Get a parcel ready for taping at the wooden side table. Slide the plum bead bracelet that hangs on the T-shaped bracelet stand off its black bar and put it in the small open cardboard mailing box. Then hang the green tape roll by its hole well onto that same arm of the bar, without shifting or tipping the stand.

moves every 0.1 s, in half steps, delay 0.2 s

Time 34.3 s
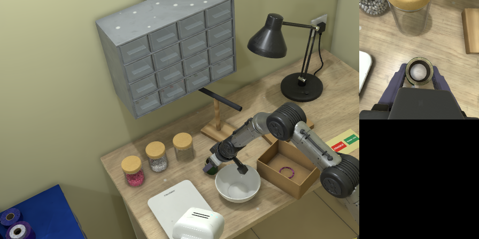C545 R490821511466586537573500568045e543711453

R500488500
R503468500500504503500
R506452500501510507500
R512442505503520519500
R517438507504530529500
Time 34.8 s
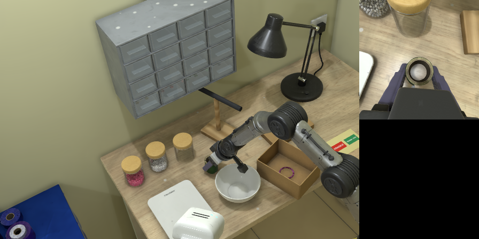C545 R490818510466586537574501567045e544708452

R522436507504536537500
R531438510503540543500
R535444509502542547500
R538450512501542550500
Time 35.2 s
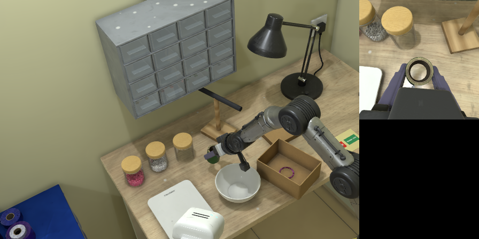C545 R494805512458577548585515551045e550700447

R540456512501542550500
R540460512503542548500
R540464515503542548500
R540468515503542548500
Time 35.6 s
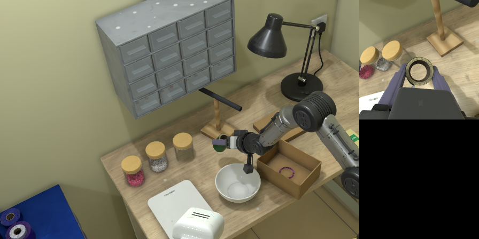C545 R502793514450560563585546523045e557694444

R542472514504542547500
R545474514506542548500
R549476518508538551500
R551476521512534553500e489526521
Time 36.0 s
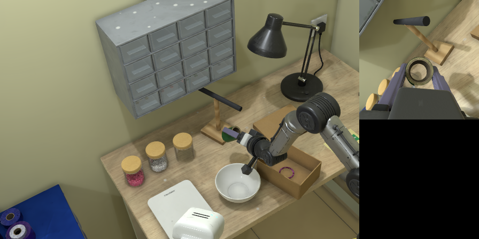C545 R511786517455540580567575500045e558695443

R555478526514528555500e493530531
R559480530512522556500
R550484536513514550500
R530490540510508539500
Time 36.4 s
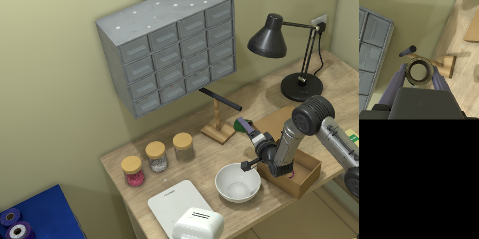C545 R522781521465518592531595493045e557700447

R512496532508504525500
hold
R500500503500500503500
R500498500
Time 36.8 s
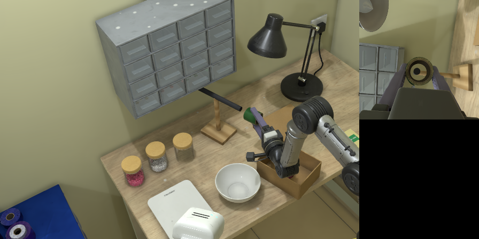C545 R530779529470501595501600500045e558708454

hold
R490500506
R470500521500498500500
R457500533
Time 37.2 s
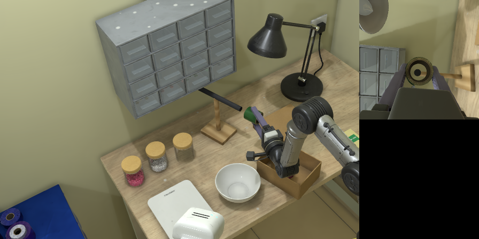C545 R530779529470500595500600500045e559708454

R451502541
R448500544
R449502545
R454504541
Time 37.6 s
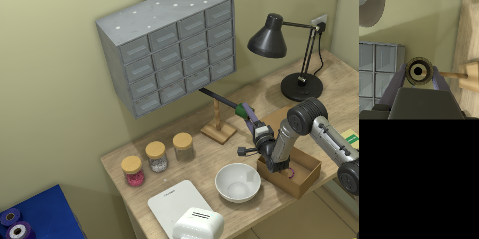C545 R522779536469500595500600500045e555710455

R463508533
R475508520
R488502508
hold
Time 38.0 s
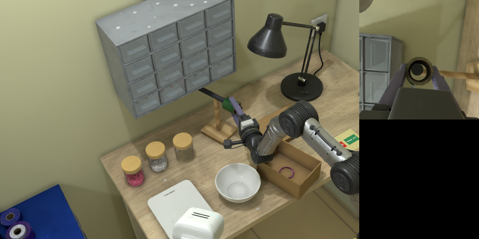C545 R512780545469500595500600500045e551715458

hold
R501500501500500500531
hold
hold
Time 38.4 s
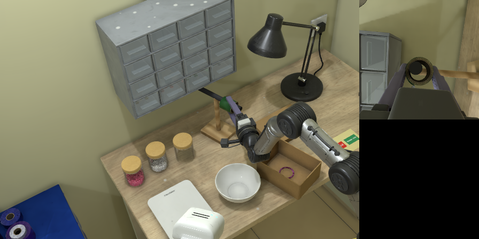C545 R510780546469500595500600500045e550716458

hold
hold
hold
R505500485
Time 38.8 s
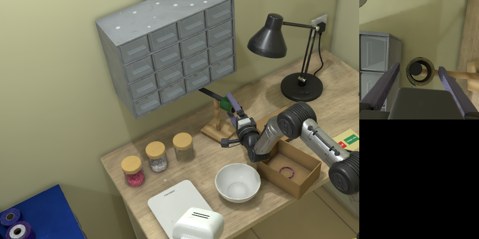C545 R510780546469500595500600500076e550716458

R512500460
R521500436
R526500421
R526500421
